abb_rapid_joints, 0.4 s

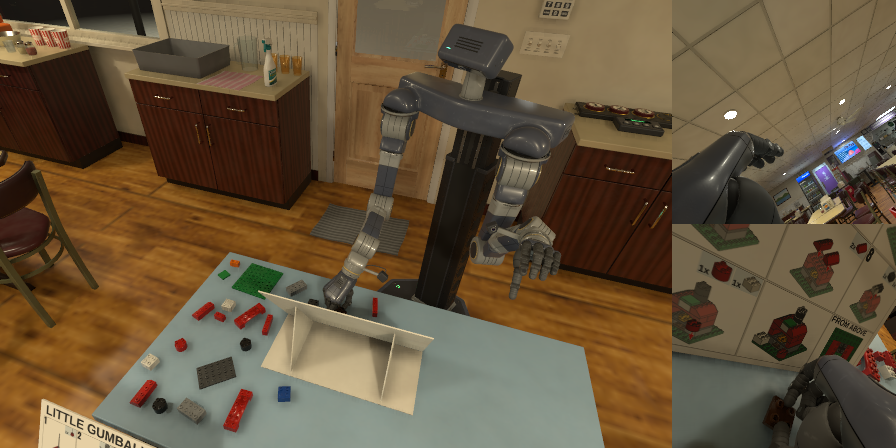R joints -20 22 -9 76 -17 -66 35, 542 -31 2, 0 0 -100, 100 -6 0, 8, tips 17 30 106, 18 63 107, 6 43 72, -10 40 64, -22 40 57. L joints 25 6 17 130 43 -39 -31, 467 390 395, 89 24 -38, -36 -9 -93, 96, tips 15 12 123, 21 -106 124, 4 -106 125, -13 -107 122, -28 -104 102. Torso joints 537. Base. Camera 1125 477 955, -58 -53 -61, -69 72 3
T_ROB_R: MoveAbsJ [-19.6,21.8,-9.2,75.9,-17.0,-66.3,35.2], vmax, fine, tool0;
T_ROB_R: g_MoveTo 7.9;
T_ROB_R: Set_thumb [17.3,30.2,106.0];
T_ROB_R: Set_index [18.0,62.7,106.7];
T_ROB_R: Set_middle [6.4,43.5,72.2];
T_ROB_R: Set_ring [-10.0,40.3,63.9];
T_ROB_R: Set_little [-21.6,39.6,57.3];
T_ROB_L: MoveAbsJ [24.6,6.4,16.8,130.4,43.4,-39.2,-31.1], vmax, fine, tool0;
T_ROB_L: g_MoveTo 96.0;
T_ROB_L: Set_thumb [15.0,12.0,123.1];
T_ROB_L: Set_index [21.1,-105.7,124.2];
T_ROB_L: Set_middle [4.0,-106.2,125.3];
T_ROB_L: Set_ring [-12.5,-106.9,121.6];
T_ROB_L: Set_little [-28.2,-104.4,102.2];
Set_torso [537.0];
Set_base [0.0,0.0,0.0];

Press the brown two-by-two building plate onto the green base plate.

T_ROB_R: MoveAbsJ [-17.8,22.7,-8.7,80.3,-14.3,-70.2,29.6], vmax, fine, tool0;
T_ROB_R: g_MoveTo 0.0;
T_ROB_R: Set_thumb [18.1,35.9,103.6];
T_ROB_R: Set_index [19.2,57.2,104.5];
T_ROB_R: Set_middle [6.4,43.5,67.6];
T_ROB_R: Set_ring [-9.9,40.2,59.7];
T_ROB_R: Set_little [-20.6,40.6,54.6];
Set_base [-0.1,0.0,0.0];
